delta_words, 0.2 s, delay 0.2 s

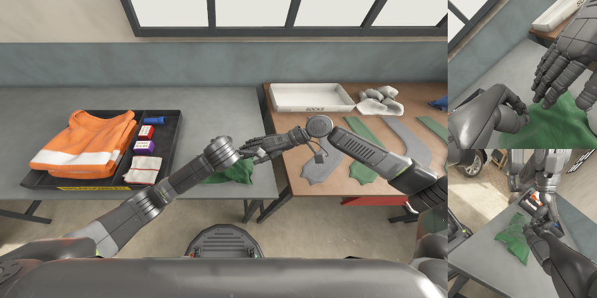R 160 512 304, -15 99 0, -99 -15 0, 29, tips 55 104 74, 26 143 97, 5 153 102, -18 145 97, -40 123 85. L 9 501 317, 0 100 4, 0 4 -100, 2, tips 15 -38 124, 21 -52 126, 4 -58 125, -12 -55 122, -28 -54 109. Base. Head 0 52. Camera 562, 0 82 58, 100 0 0

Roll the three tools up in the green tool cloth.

R left 1 up 2 cw 3 open 1t500500500i500500500m500500500r500500500l500499500 L left 3 up 3 open 25t500515500i500483500m500489500r500484500l499485500 B500500500
